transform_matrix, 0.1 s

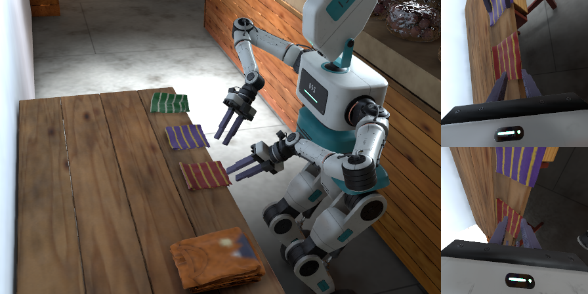R 442 -90 873, 61 42 -68, -74 -1 -67, 36. L 452 91 840, 65 -41 -64, -71 -1 -71, 40. Base. Camera 999 1445 1864, -29 -80 -53, -95 31 6
right matrix: 0.284 -0.743 0.606 0.442 -0.909 -0.008 0.416 -0.090 -0.304 -0.669 -0.678 0.873; gripper: 0.036
left matrix: -0.283 -0.709 0.646 0.452 -0.912 -0.009 -0.409 0.091 0.296 -0.705 -0.644 0.840; gripper: 0.040
base: 0.000 0.000 0.000

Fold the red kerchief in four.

right matrix: 0.282 -0.743 0.607 0.442 -0.910 -0.007 0.414 -0.090 -0.304 -0.669 -0.678 0.873
left matrix: -0.286 -0.710 0.643 0.452 -0.910 -0.009 -0.415 0.091 0.300 -0.704 -0.644 0.837; gripper: 0.046
